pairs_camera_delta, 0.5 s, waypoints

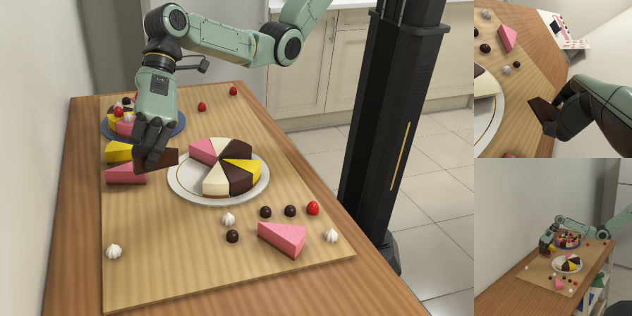R -176 -9 803, -35 83 43, 23 53 -82, 20, tips 19 28 148, 20 82 150, 8 52 80, -13 50 71. Base. Camera 579, 1 -84 -55

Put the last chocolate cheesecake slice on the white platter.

position x=+65 y=-15 z=+101 rotation rx=+0.6 ry=-1.4 rz=-1.5 grip=-15 thumb thumb_x=+0 thumb_y=+4 thumb_z=-1 index index_x=+0 index_y=-4 index_z=-1 middle middle_x=+0 middle_y=+0 middle_z=+0 ring ring_x=+0 ring_y=+0 ring_z=+0 | base forward=+0 left=+0 turn_left=+0.0
